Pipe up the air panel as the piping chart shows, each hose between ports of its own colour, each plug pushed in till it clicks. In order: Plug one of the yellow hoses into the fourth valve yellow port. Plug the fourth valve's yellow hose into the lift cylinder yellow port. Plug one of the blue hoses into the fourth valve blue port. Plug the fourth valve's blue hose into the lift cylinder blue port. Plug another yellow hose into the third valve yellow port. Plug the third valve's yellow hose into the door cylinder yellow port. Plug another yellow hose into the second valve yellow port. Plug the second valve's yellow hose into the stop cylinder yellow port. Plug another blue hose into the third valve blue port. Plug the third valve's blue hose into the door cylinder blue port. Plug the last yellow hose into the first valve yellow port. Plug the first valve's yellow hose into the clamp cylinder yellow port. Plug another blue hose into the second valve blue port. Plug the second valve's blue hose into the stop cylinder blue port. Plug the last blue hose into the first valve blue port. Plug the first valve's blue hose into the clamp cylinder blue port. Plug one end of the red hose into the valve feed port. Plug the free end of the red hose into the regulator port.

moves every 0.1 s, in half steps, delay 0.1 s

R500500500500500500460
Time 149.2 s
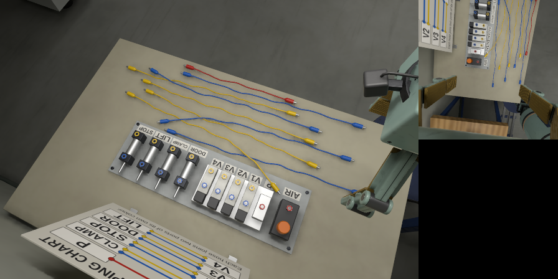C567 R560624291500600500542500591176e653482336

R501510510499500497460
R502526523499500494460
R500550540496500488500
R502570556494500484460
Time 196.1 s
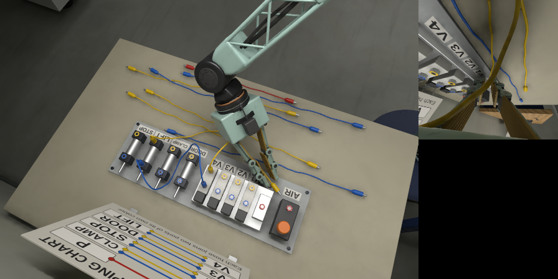C567 R527702303540570441583500556020e577559360

hold
R500504500500500500490
R500504500500500500490
R500504500502500501490
R499502497502500501491
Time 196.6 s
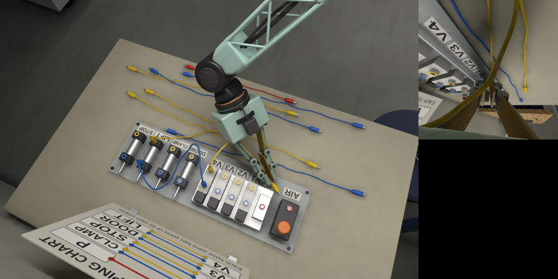C567 R527702303540570441583500556008e577559360

hold
hold
hold
hold
R497500505
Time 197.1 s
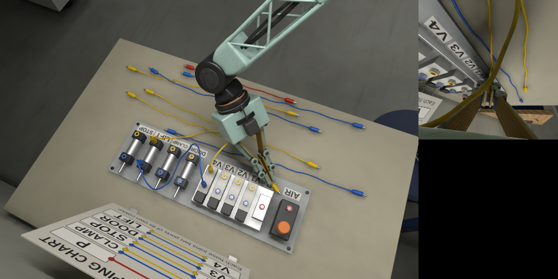C567 R527703303539571441583500556002e577559359

R490498515
R485498524
R480498527
R482500524
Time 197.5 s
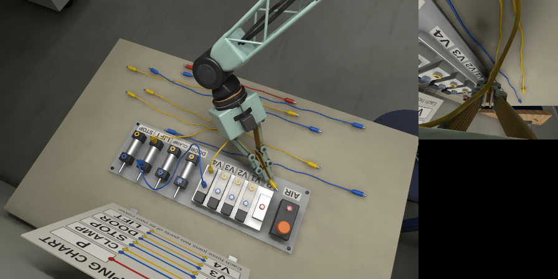C567 R524702307539571441583500556002e576560362

R486500522
R491502513500500500519
R496500507
hold
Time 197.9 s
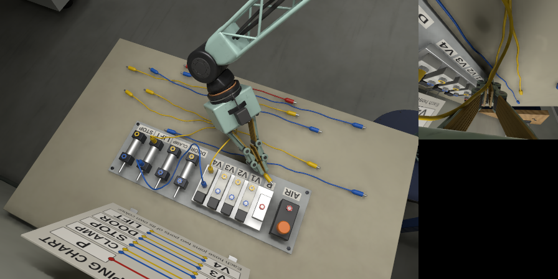C567 R522702311540571441583500556004e575562364

R500500500
hold
hold
R502494497
R504484493
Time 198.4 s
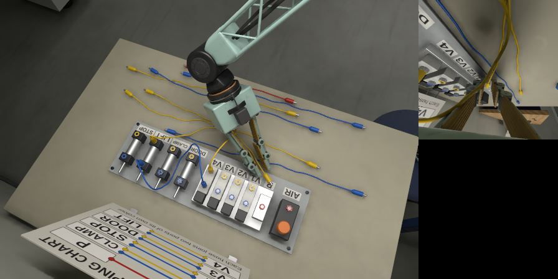C567 R522702311540571441583500556021e575562364

R511476483500500500506
R517476473
R518482471
R513492480
